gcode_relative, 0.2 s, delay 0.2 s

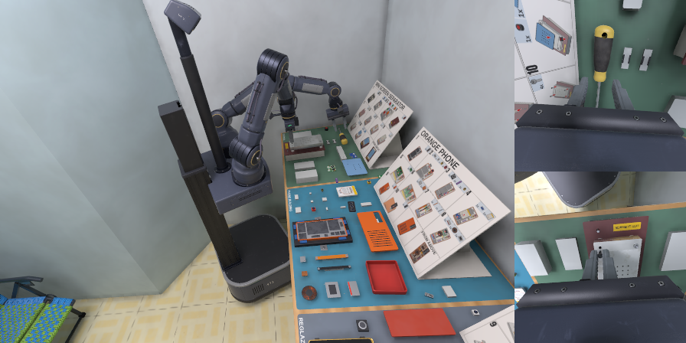R 349 -35 117, 0 0 -100, 42 91 0, 8. L 659 -20 66, 14 -7 -99, -88 44 -16, 41. Base. Camera -142 -1081 766, 21 79 -57, 91 -37 -19

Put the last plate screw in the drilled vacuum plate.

T1 G91 G1 X-0.2 Y0.1 Z-0.8 A0.0 B0.0 C0.0 S0.0
